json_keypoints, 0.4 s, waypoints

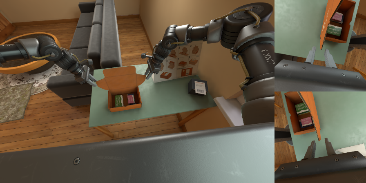R 567 -122 184, -5 35 -93, 100 7 -3, 31. L 543 235 184, -1 -36 -93, -100 -6 3, 30. Base. Head -6 58. Camera 118 -6 709, 53 -6 -85, -10 -99 0
{"right": {"points": [573.3, -164.6, 295.8, 541.8, -123.8, 184.5, 592.6, -120.4, 183.0]}, "left": {"points": [543.7, 278.3, 295.9, 518.1, 233.8, 184.6, 567.9, 237.0, 183.1]}, "base": [0.0, 0.0, 0.000], "head": [-0.103, 1.013]}

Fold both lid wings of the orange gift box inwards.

{"right": {"points": [569.4, -141.5, 295.5, 554.3, -99.6, 183.6, 575.1, -98.4, 183.1]}, "left": {"points": [545.0, 254.7, 295.5, 533.9, 211.2, 183.8, 554.7, 212.5, 183.1]}}
